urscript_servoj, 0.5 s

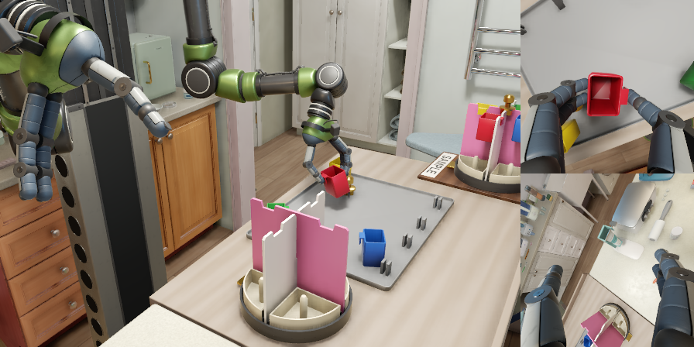R joints 30 18 120 43 -75 119, 631 -431 443, 65 -21 -73, -68 -59 -44, 126, tips 0 -75 146, 12 74 147, -12 74 147. L joints 24 -5 102 35 -109 40, 455 294 99, 38 -3 -93, -43 -89 -15, 48, tips 0 33 145, 12 -32 147, -12 -33 147. Torso joints 826. Base. Camera 1049 -656 629, -60 68 -43, 76 65 -3
servoj([0.5219, 0.3200, 2.0991, 0.7456, -1.3071, 2.0704]) # right
rq_move(0) # right
set_thumb([0.000, -0.075, 0.146]) # right
set_index([0.012, 0.074, 0.147]) # right
set_middle([-0.012, 0.074, 0.147]) # right
servoj([0.4197, -0.0875, 1.7852, 0.6182, -1.9052, 0.6955]) # left
rq_move(157) # left
set_thumb([0.000, 0.033, 0.145]) # left
set_index([0.012, -0.032, 0.147]) # left
set_middle([-0.012, -0.033, 0.147]) # left
set_torso([0.826])
set_base([0.000, 0.000, 0.0000])

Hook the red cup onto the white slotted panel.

servoj([0.1710, -0.1012, 1.8615, 0.2535, -1.9381, 0.2074]) # left
rq_move(187) # left
set_thumb([0.000, 0.018, 0.142]) # left
set_index([0.012, -0.020, 0.144]) # left
set_middle([-0.012, -0.020, 0.145]) # left
set_base([0.000, 0.000, 0.0001])
